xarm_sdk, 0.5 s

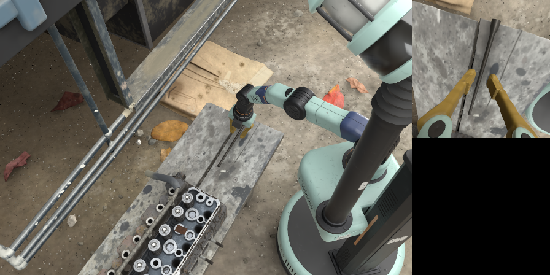R 405 260 363, 9 10 -99, -68 -72 -13, 25. Camera -350 468 1484, 56 -6 -83, -22 -97 -7
arm.set_servo_cartesian([404.7, 260.2, 362.9, -172.2, 0.0, -43.1])
arm.set_gripper_position(213)

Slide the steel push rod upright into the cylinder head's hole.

arm.set_servo_cartesian([407.8, 261.8, 342.3, -171.2, -0.1, -42.5])
